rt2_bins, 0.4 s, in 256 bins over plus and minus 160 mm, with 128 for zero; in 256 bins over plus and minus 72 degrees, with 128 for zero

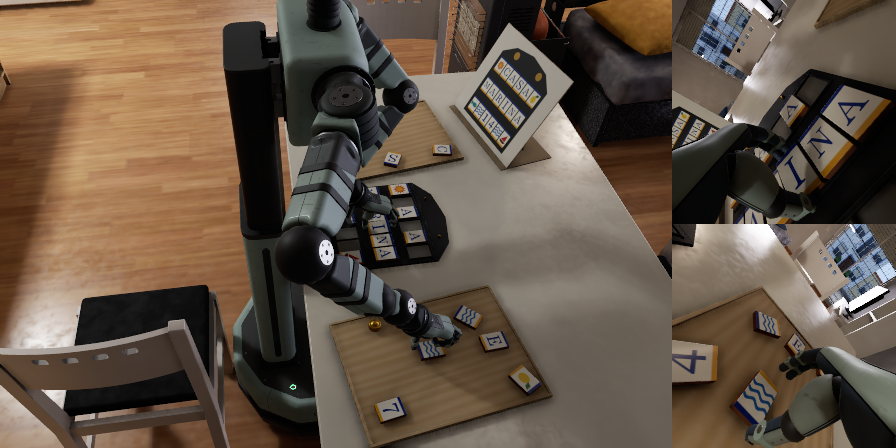R 229 -420 50, 0 0 -100, 100 8 0, 67, tips 13 0 105, 20 79 105, 5 79 105, -8 34 55. L 184 -43 24, 6 8 -99, -100 -2 -7, 51, tips 13 -6 105, 20 -69 105, 5 -70 105, -8 -36 47. Base. Camera -74 -1090 1170, 9 68 -73, 99 -13 0

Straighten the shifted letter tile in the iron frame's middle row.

0 128 128 128 128 128 128 44 128 128 128 128 128 128 128 128 128 128 128 128 129 129 126 121 133 128 140 128 128 128 128 128 128 128 128 128 128 128 128 128 128 128
